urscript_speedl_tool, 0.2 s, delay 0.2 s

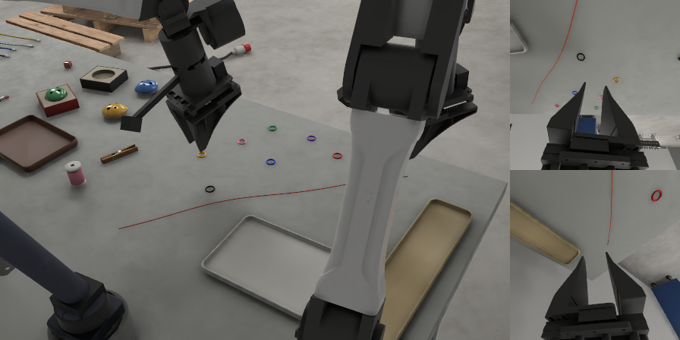R 211 482 670, 10 99 3, -31 0 95, 36. L -127 493 725, 19 97 14, -61 1 79, 31. Camera 576, -3 61 79, 100 5 0

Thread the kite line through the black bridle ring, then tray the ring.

speedl(in_tool([-0.010, 0.075, 0.079, 0.00, 0.02, 0.41]), a=5) # right
rq_move(133) # right
speedl(in_tool([0.023, -0.047, 0.082, -0.01, 0.03, 0.07]), a=5) # left
rq_move(149) # left
